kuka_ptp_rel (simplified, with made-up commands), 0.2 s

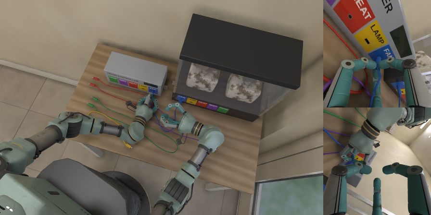R joints 40 5 0 55 125 -119 -46, 564 -32 151, -5 98 -17, -1 17 99, 28, tips 0 -22 132, 19 11 133, -19 11 133. L joints 42 12 -85 70 -11 -89 -47, 646 92 38, 96 22 -19, 18 5 98, 6, tips 0 12 132, 8 -6 133, -9 -7 134. Torso joints 434. Base. Camera 246 -186 1101, 33 17 -93, 54 -84 4

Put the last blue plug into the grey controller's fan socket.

R: PTP_REL {A1 0.07, A2 -0.01, A3 0.02, A4 -0.17, A5 -0.03, A6 0.00, A7 -0.08}
R: GRIP(27.6)
L: PTP_REL {A1 0.08, A2 0.13, A3 0.09, A4 0.23, A5 0.12, A6 0.00, A7 -0.19}
L: GRIP(3.0)
